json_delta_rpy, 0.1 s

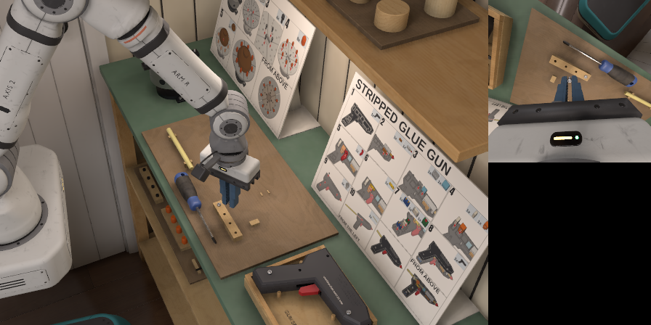R 504 -78 79, 0 0 -100, -68 73 0, 7. Base. Camera 290 -936 1035, 20 69 -69, 96 -27 0

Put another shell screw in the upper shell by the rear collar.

{"arm": {"position": {"x": 14.3, "y": -17.5, "z": 7.0}, "grip": 0.00}}
